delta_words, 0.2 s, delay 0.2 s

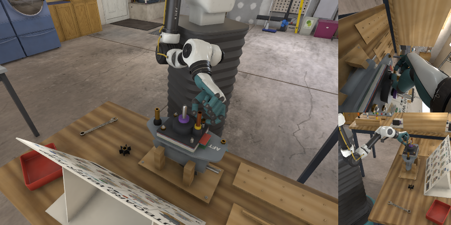R 99 349 406, -41 70 -59, 83 0 -56, 2, tips 18 35 106, 18 58 108, 6 45 63, -10 43 56, -22 42 50. Base. Camera 562, 1 61 79, 100 -1 0

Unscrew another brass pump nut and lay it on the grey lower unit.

R right 17 near 29 tipaway 2 cw 25 tipright 3 close 2t501505498i501494497m500500500r500500500l501499501 B500500500
